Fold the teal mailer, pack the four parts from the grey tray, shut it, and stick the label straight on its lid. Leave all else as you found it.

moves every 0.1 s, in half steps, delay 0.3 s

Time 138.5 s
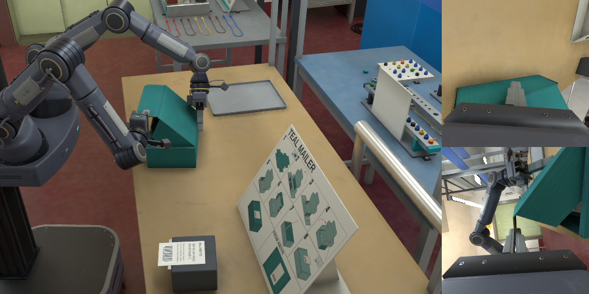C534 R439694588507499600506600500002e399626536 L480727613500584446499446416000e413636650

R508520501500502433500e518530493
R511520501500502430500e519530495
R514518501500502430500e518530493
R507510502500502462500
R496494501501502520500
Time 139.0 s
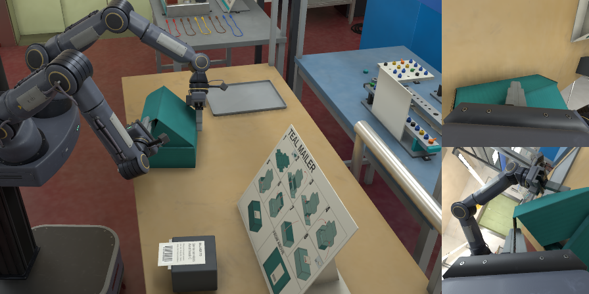C534 R440700588506496600557582500002e403632533 L479727613499584446499446416000e413636650

R488480502501502558500
R486476501501502571500
R487476500501502571500e486472514
R490476500501502574500
R493480501501502556520
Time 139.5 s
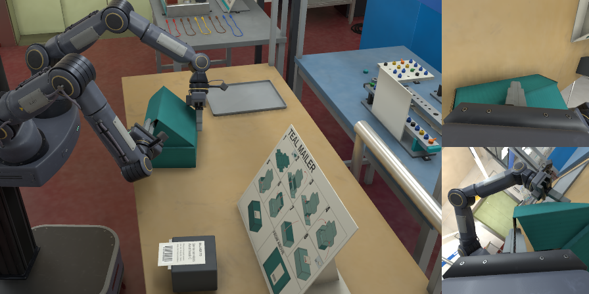C534 R441701588505496600564577500002e403633533 L479727613499584446499446416000e413636650

R496490501502502527500
hold
hold
hold
hold
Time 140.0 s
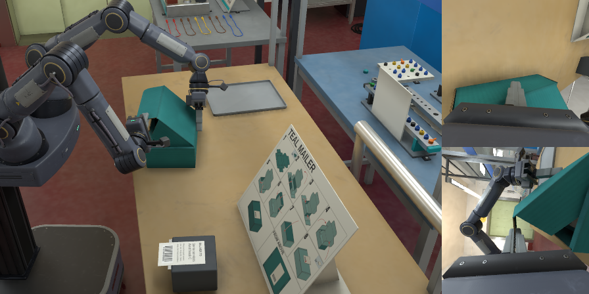C534 R439696588507499600517599500012e400627535 L479727613499584446499446416000e413636650

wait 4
R497498503
hold
hold
R496498501
hold
hold
R497500477
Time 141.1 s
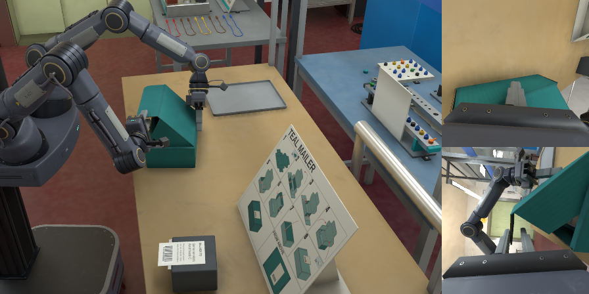C534 R439696588508498600517598500022e399627535 L479727613499584446499446416000e413636650

R494500443499500498506
R496490431488490492500
R497478446472478479513
R501470476460470470500
R505466496457466466506 L497500503
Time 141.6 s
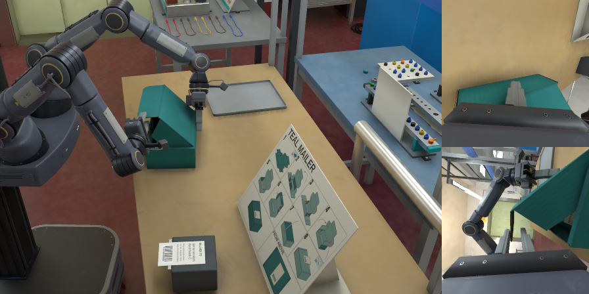C534 R438696583508499600518598500022e399627533 L479727613499584446499446416000e413636650

R508464506455464464500e474458544
R509462505452464464507
R510464510451464462500
R510468515451464462506
R508474529452462464500
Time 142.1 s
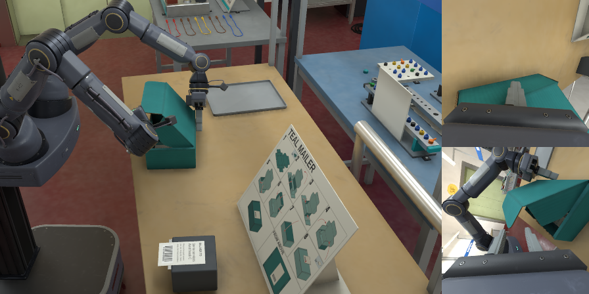C534 R439689576486532594545586477041e391617538 L479727613499584446500446416000e413636650

R509478542454464465506
R508484561454464463500
R506490580454464463507
R505494589454464465500e478484577
R506494593452464464506e478488587
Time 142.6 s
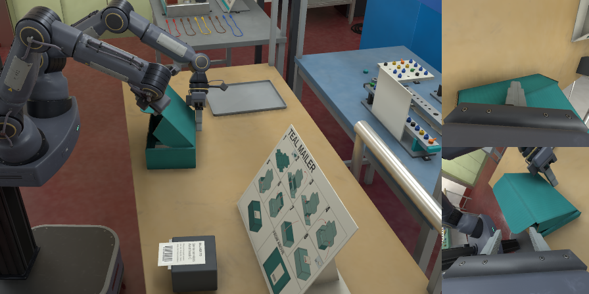C534 R442682581477574564578553467060e383608549 L479727613499584446500446416000e413636650

R506494590452464464500
R509494590454464463500
R509514575462470469500
R506542549475482479500
R505544522487490490500
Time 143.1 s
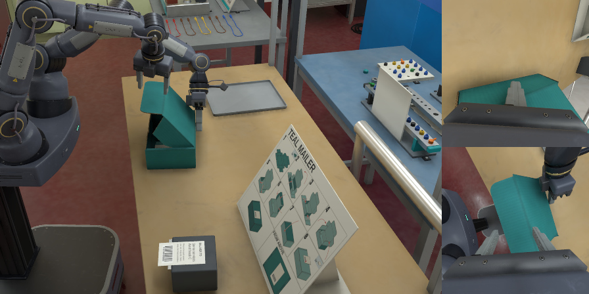C534 R444680603492598520598512483073e376604569 L479727613499584446500446416000e413636650

R501522507496496495503
hold
hold
hold
R499498498500500500503
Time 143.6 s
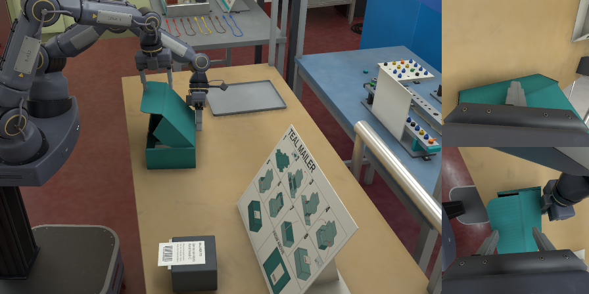C534 R447687615507600500600493499073e374605582 L479727613499584446499446416000e413636650

hold
hold
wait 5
R505506491500496500500 L495500497499494498500
R510514481501490502500 L493500495499490498500
R501524486 L493498495
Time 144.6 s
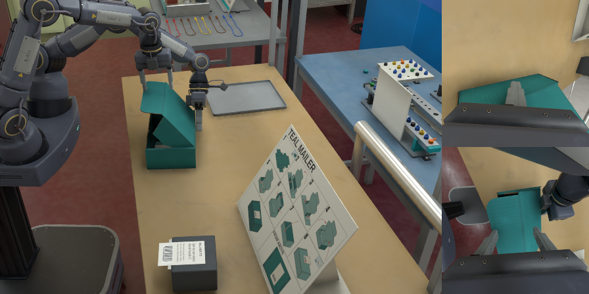C534 R447686615507600500600493499076e375605582 L479727613499584446499446416000e413636650

R489530493
R483536498
R483538498499500498500
R489542499
R496540498499500496500e505506516
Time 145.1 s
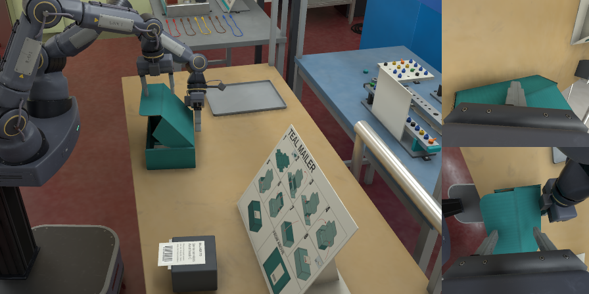C534 R447691613506600501600494503076e376606581 L479727612502584446503446416000e412634650

R504540499500500487500e498504517
R510538500500500482500e494502515
R518536500
R523532499500500500500
R518532500501500507500
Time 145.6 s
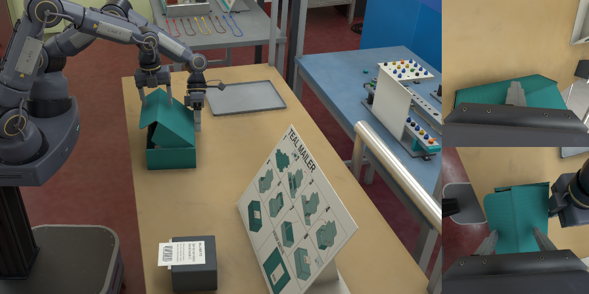C534 R446703613512599500599488504076e376607584 L479727612502584445503445416000e412634650

R510534500
R497534500500500490500
R486532499500500474507
R477526498500500469500
R470522498499500477522
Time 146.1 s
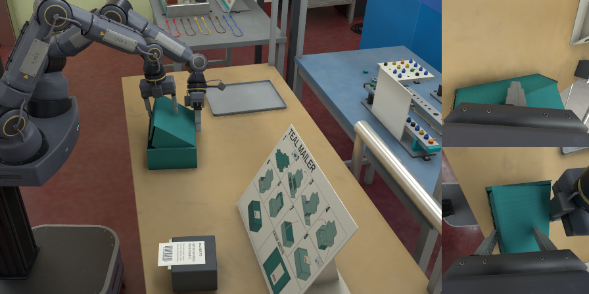C534 R450711613511599501599489503077e382611586 L479727612502584445503445416000e412634650

R467518498500500497500
R465520498500500518500 L499500498500498500500
R469532497499500534500
R477540498499500540500
R489526499499500527500
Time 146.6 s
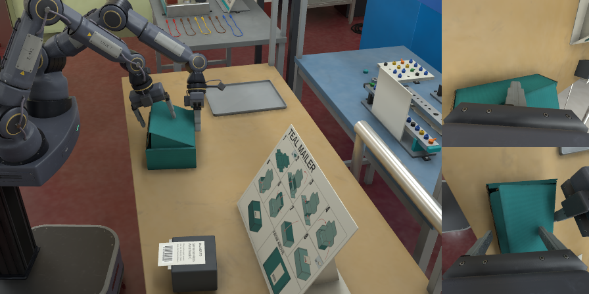C534 R445717613528596501596472504100e375608589 L478727612502584445503445416000e412634650

hold
hold
hold
hold
hold
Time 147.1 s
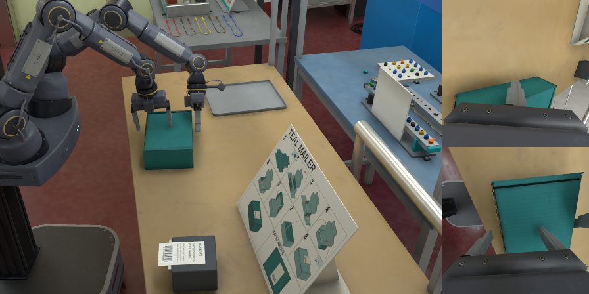C534 R441722612508600500600492504100e383612587 L478727612502584445504445416000e412634650

hold
L499498498
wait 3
R496462498 L512480511
R495426491500500503496e471474477 L523458522500502500500
R501422460500500497500e466466461 L516434536
R505448424501500492491e470470447 L498424545
R511472396501500486500 L472430548499498498500
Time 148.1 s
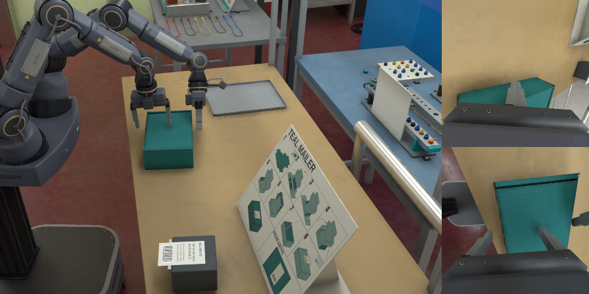C534 R441717612508600500600492504099e382611586 L481724614502584445503445416000e412634650

R510490386500500484485 L445450547497498500500
R509498382500500484500 L424474539496498501500
R511500377500500484494 L414492531496498501500
R511500377499500483500 L440500515
R511500377500500482495 L475500505
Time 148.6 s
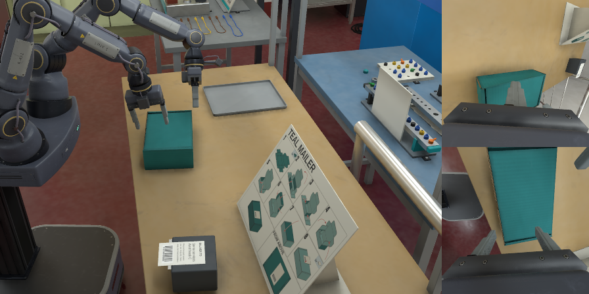C534 R443708589518598501598482504084e373603572 L475709625503583444504444417000e405624657

R510500383502500483500 L497500500500500500500
R511498380500500484494e488500440
R510498383499500483500
R509498382499500483495 L497500500
R509498382500500484500 L497500500
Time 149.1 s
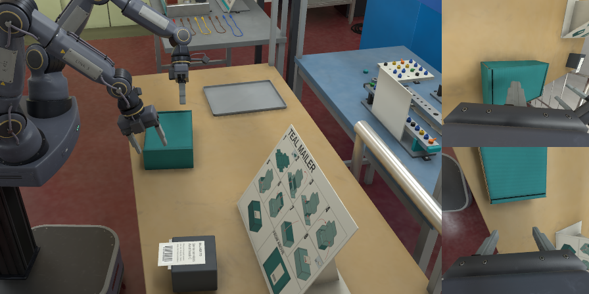C534 R447708554534594502594466504067e368601550 L465709628503582443505443418000e398616662

R512496382502500483494
R511498380500500482500
R509498382499500483495
R509498379499500483500
R509498379500500482494
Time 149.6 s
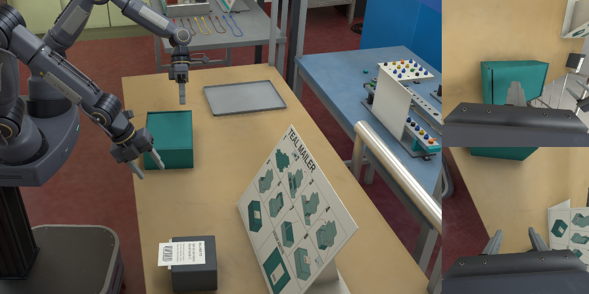C534 R450708523548588503588452504056e364604532 L465709628503582443505443418000e398616662

R508498380500500482500e495532440
R508498383500500484494e497536443
R509498384500500484500e490546431
R508500380499500483496e477558418
R508502390499500483500e475564419
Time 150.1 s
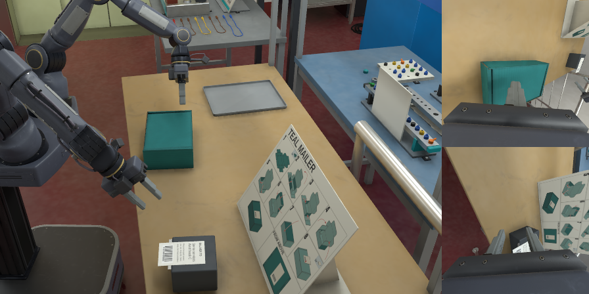C534 R453708495560580503580440504040e362610519 L465709628503582443505443418000e398616662

R510508402500500484500e478568425
R512524441e489560442
R511538478e498548460
R509526498
R501508502
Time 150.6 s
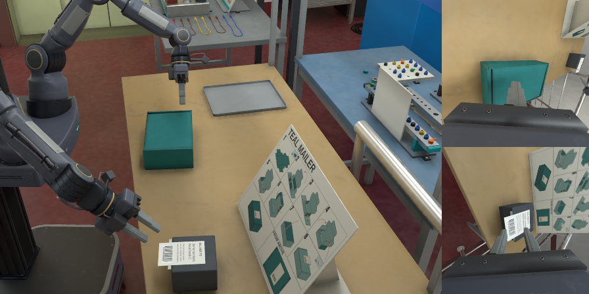C534 R456710466570572504571430504035e358624500 L465709628503582443505443418000e398616662

hold
hold
hold
hold
R498498504 L498498504
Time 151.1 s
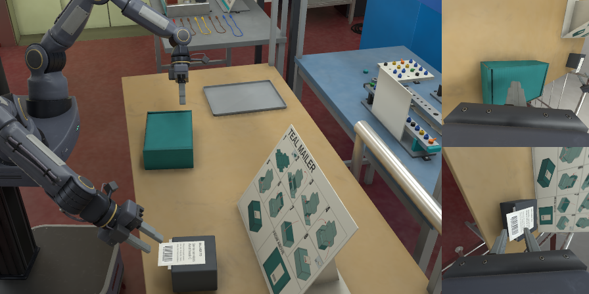C534 R457715465570571503571430504035e357631494 L465709628503582443505443418000e398616662

R499496506
R498496504
hold
R497498503
hold
R504508502
R513526500500502497500e509530482
R523534499e512540477 L500500503
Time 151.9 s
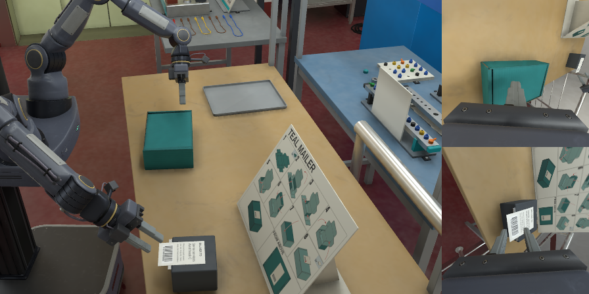C534 R457715465570571503571430504035e358631495 L465709628503582443505443418000e398616662

R527528498e515540480
R524508501e514524491
R513486503
R504478502
hold
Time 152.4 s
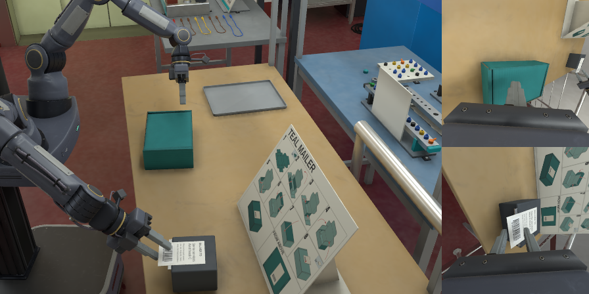C534 R463721465571571503571429503035e360638491 L465709628503582443505443418000e398617662

R500496503
hold
R497496503499500498465
L497498503
hold
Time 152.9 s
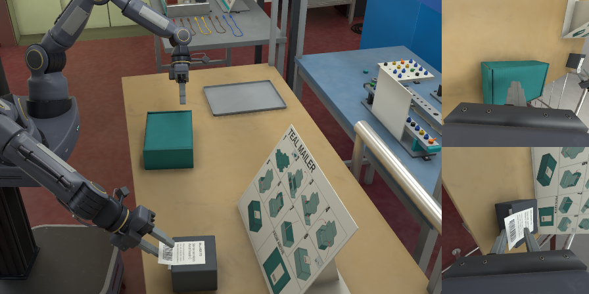C534 R464719465571571503571429503035e361637491 L465709628503582443505443418000e398617662

hold
hold
hold
hold
hold
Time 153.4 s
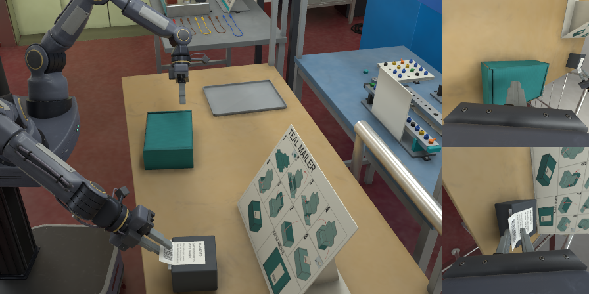C534 R464718465571570503570429503013e360637491 L465709628503582443505443418000e398617662

hold
hold
R507474502
R514450501
R523434502
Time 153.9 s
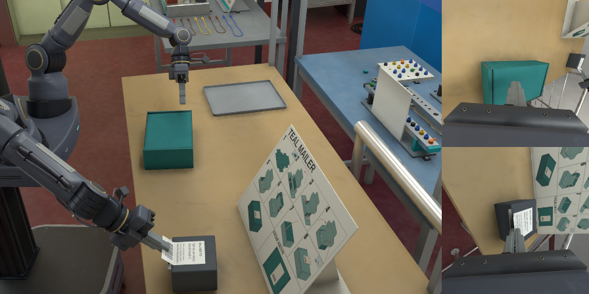C534 R464718465571570503570428503000e360637491 L465709628503582443505443418000e398617662

R523438502
R520436502
R518436503
R518434503
R518442503
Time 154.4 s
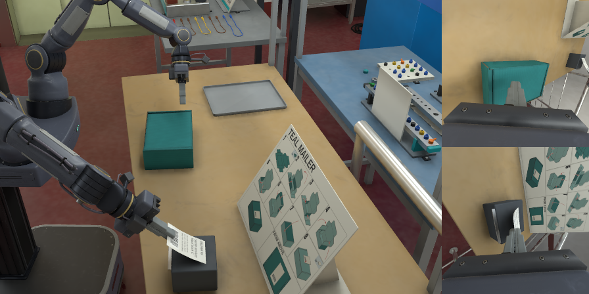C534 R469706465571570503570429503000e362633495 L465709628503582443505443418000e398617662

R511462504
hold
hold
hold
R492498550
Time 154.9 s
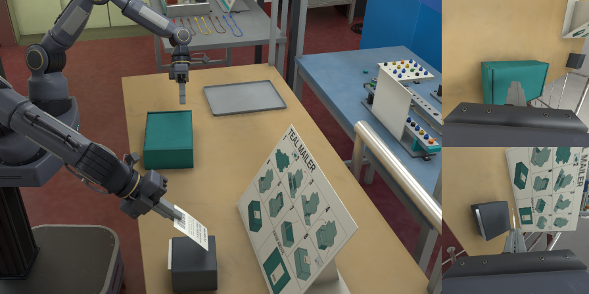C534 R473693465571570503570429503000e365628499 L465709628503582443505443418000e398617662

R485496602
R482492630500500500500
R481494629
R480496625
R482496623
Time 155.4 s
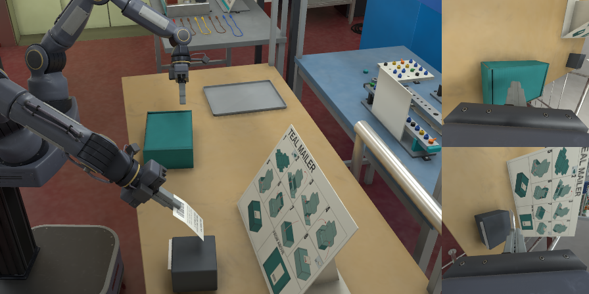C534 R471693482571570503570429503000e361620505 L465709629503582443505443418000e398617662

R482496623
R482496623
R482496623
R482496618
R483496609501498502500
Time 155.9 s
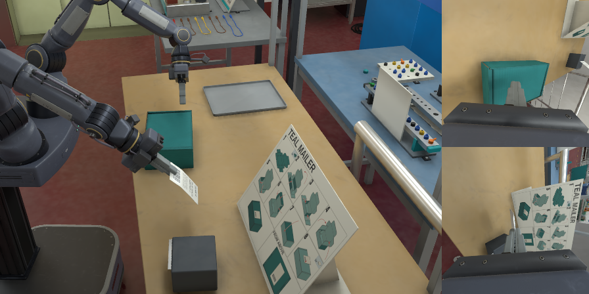C534 R467692511571570503570429503000e359611516 L465709629503582443505443418000e398617662

R486494599e507478553
R488496593e509480555
R488498590e509482562
R488498593e508484571
R487496595e506484577
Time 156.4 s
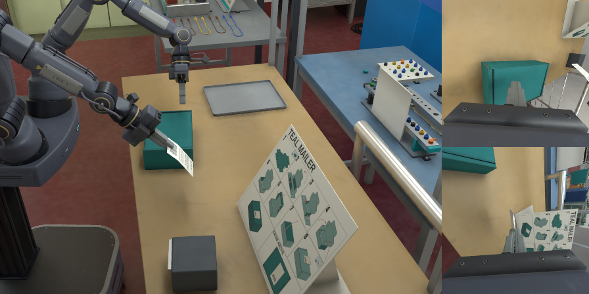C534 R463692539571571503570429503000e359603532 L465709629503582443505443418000e398616662

R485496605e502484591
R483496612e498488602
R482496618500500500500e492494604
R482496623e487498604
R480496625e485504595
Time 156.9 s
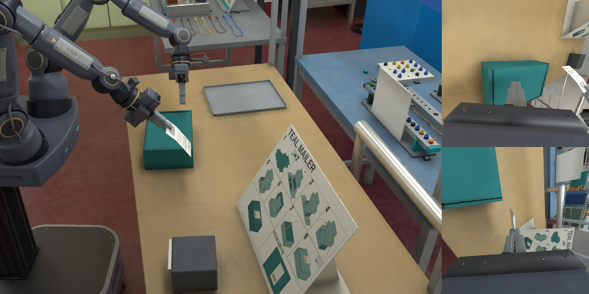C534 R460692564571571503571429503000e360598551 L465709629503582443505443418000e398616662

R482496623e485508582
R482496623e487512573
R484496611500498500500e490512560
R488498567
hold
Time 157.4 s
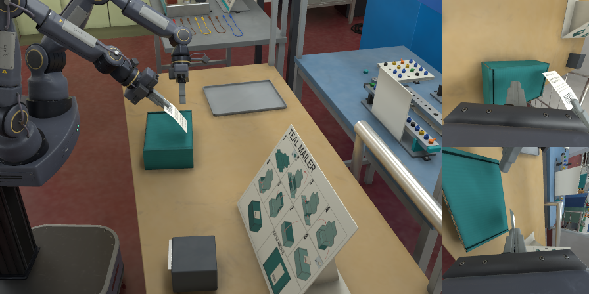C534 R456691596571571503571429503000e357598577 L465709629503582443505443418000e398617662

hold
hold
hold
hold
R497498497
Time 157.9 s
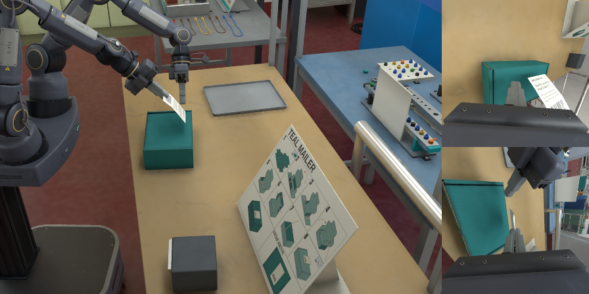C534 R454691608570571504571429504000e355600586 L465709629503582443505443418000e398617662

R499498496
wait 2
R497504500
R496524498
R496544498
R494548499
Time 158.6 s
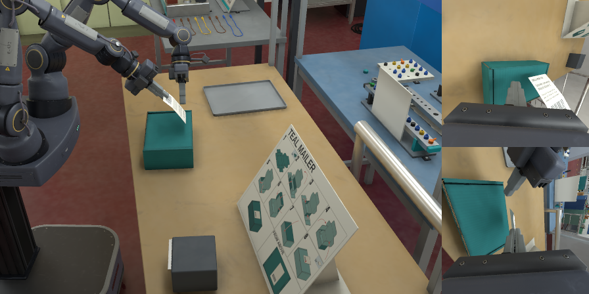C534 R454691608570571504571429504000e355600585 L465709629503582443505443418000e398617662

R494544499 L499500496
R489538499 L498504476e506504482
R483534498 L499508454e507508471
R479532496 L500510443
R479530496 L502510442500500500500
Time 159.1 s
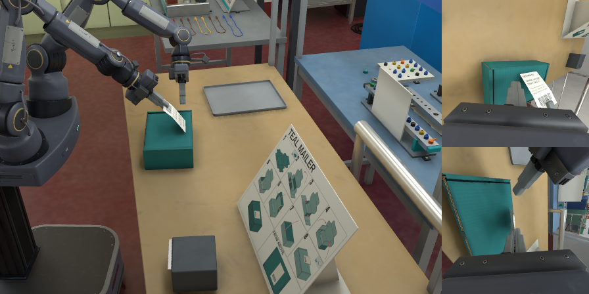C534 R453701608571571504571429504000e356606600 L465709628503582443505443418000e398617661

R480530498 L500512443
R480532498 L500514446
R480532498 L500520459
R482530500 L500528472
R489520499 L499530486
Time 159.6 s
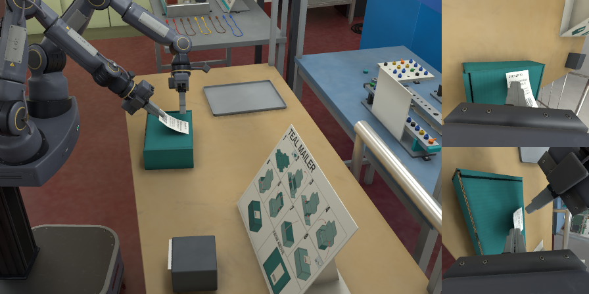C534 R449710607571571504571429504000e353613612 L466712614503582443505443418000e400619654

L499528493
L497522497
L497520500
hold
hold
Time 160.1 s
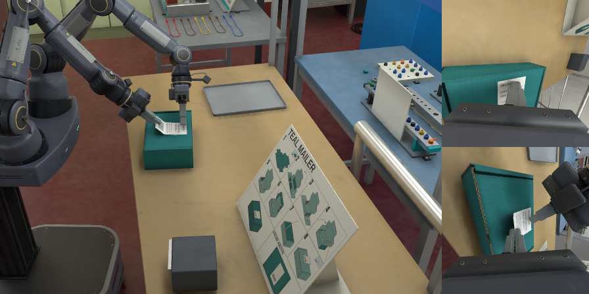C534 R446716607571571504571429504000e351618618 L466719609503582443505443418000e403623652

R503496500501500507521 L498496504
R510490500501500514533 L498482510
R514490499501500523500 L497480525
R514494499498500530500 L495484538
R514492499498500533528e605466332 L495490551e496492521
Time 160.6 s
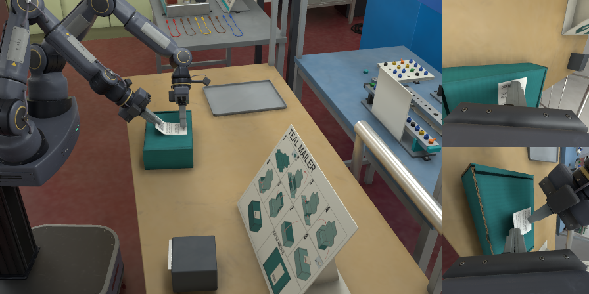C534 R447715607568573503573432504000e356613611 L466719609503582442504442418000e403622652

R514494499499500540500e597498359 L495494561e499494524
R513502500498500548514e592524394 L493498570e500498531
R514508501499500552500e591542428 L494510559
R513514503499498552517e583554463 L496522537
R504520502499498552500 L497524515
